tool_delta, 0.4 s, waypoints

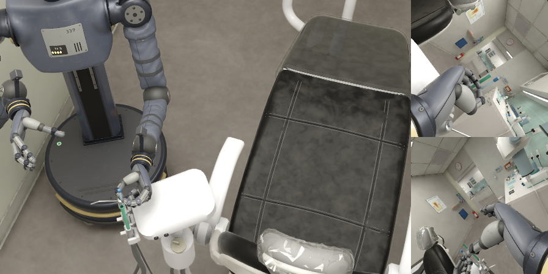R -448 1344 850, 85 16 -51, -47 -22 -86, 96, tips 15 -12 123, 21 106 124, 4 106 125, -13 107 122, -28 104 102. L -271 1499 767, -67 -14 -73, -74 6 67, 0, tips 18 -38 106, 19 -54 108, 6 -45 63, -10 -43 56, -22 -42 51. Camera 2520, -2 84 55, 100 3 0

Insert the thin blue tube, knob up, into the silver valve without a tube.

L496503501500500499500t503481489i506522480r500501500l500500500
